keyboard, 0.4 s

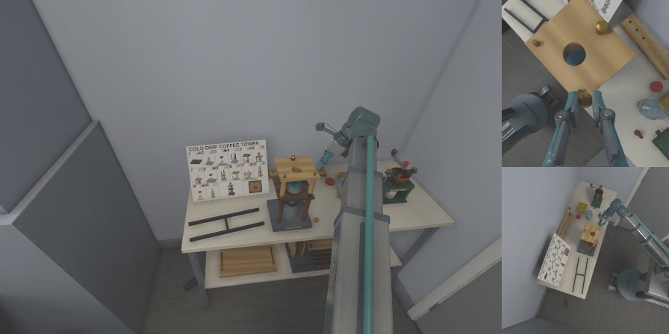R 272 541 678, -34 91 23, 55 0 84, 18. Camera 921, 0 64 77, 100 0 0

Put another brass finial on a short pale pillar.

> a5 f12 s3 x9
